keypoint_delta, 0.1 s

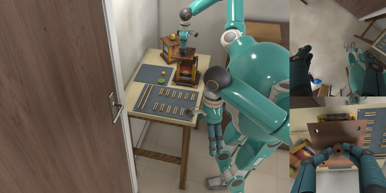R 196 895 1437, -1 100 -1, -30 -1 -95, 22, tips 0 -20 145, 12 19 146, -12 19 146. L 173 694 584, -1 100 1, -18 -1 98, 126, tips 0 75 145, 12 -74 147, -12 -74 147. Base. Camera 1111, -4 66 75, 100 5 0

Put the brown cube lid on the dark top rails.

R507500498496500487505500515t500520491i500483494m500483494 L500500500 B500500500
